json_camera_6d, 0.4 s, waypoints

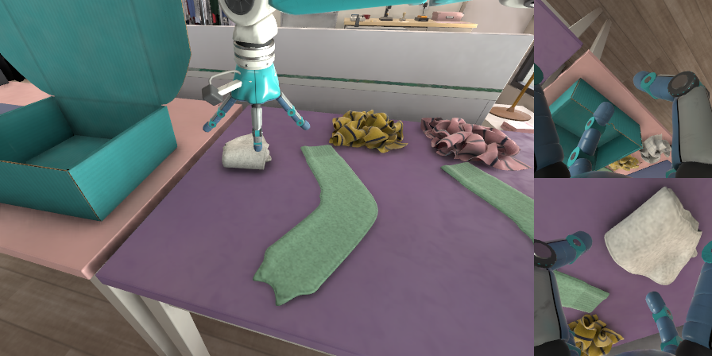R -18 -91 444, 0 68 73, -4 -73 68, 71, tips 0 -43 123, 94 0 110, 0 42 123, -92 0 112. L -296 -39 40, -1 78 62, -16 61 -77, 30, tips 0 22 123, 95 0 110, 0 -21 123, -93 0 111. Base. Head -10 38. Camera 1095, 0 -79 -62
{"right": {"position": [-0.018, -0.091, 0.444], "rotation": [-0.999, 0.035, -0.025, -0.042, -0.734, 0.678], "gripper": 0.071, "thumb": [0.000, -0.043, 0.123], "index": [0.094, 0.000, 0.110], "middle": [0.000, 0.042, 0.123], "ring": [-0.092, 0.000, 0.112]}, "left": {"position": [-0.296, -0.039, 0.040], "rotation": [0.987, 0.108, -0.116, -0.159, 0.614, -0.773], "gripper": 0.030, "thumb": [0.000, 0.022, 0.123], "index": [0.095, 0.000, 0.110], "middle": [0.000, -0.021, 0.123], "ring": [-0.093, 0.000, 0.111]}, "base": [0.000, 0.000, 0.000], "head": [-0.176, 0.662]}

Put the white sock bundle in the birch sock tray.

{"right": {"position": [-0.046, -0.072, 0.472], "rotation": [-0.999, -0.024, 0.030, 0.038, -0.737, 0.674], "gripper": 0.072, "thumb": [0.000, -0.043, 0.123], "index": [0.097, 0.000, 0.107], "middle": [0.000, 0.043, 0.123], "ring": [-0.096, 0.000, 0.108]}, "left": {"position": [-0.296, -0.039, 0.039], "rotation": [0.987, 0.108, -0.117, -0.159, 0.615, -0.773], "gripper": 0.030, "thumb": [0.000, 0.022, 0.123], "index": [0.097, 0.000, 0.108], "middle": [0.000, -0.021, 0.123], "ring": [-0.096, 0.000, 0.108]}, "base": [0.000, 0.000, 0.000], "head": [-0.173, 0.662]}
